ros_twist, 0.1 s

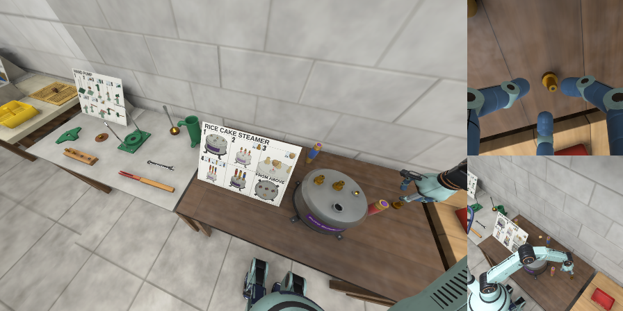R 502 -337 132, 14 -8 -99, 73 -67 15, 38, tips 0 -26 146, 23 13 146, -23 14 147. Base. Camera 45 234 723, 56 20 -81, 34 -94 0

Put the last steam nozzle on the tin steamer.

twist: {linear: {x: 0.038, y: -0.125, z: -0.101}, angular: {x: 0.20, y: 0.40, z: 0.62}}
gripper: {position: 0.038}
thumb: {thumb_x: 0.000, thumb_y: 0.000, thumb_z: 0.000}
index: {index_x: 0.000, index_y: 0.000, index_z: 0.000}
middle: {middle_x: 0.000, middle_y: 0.000, middle_z: 0.000}
cmd_vel: {linear: {x: 0.000, y: 0.000}, angular: {z: 0.00}}
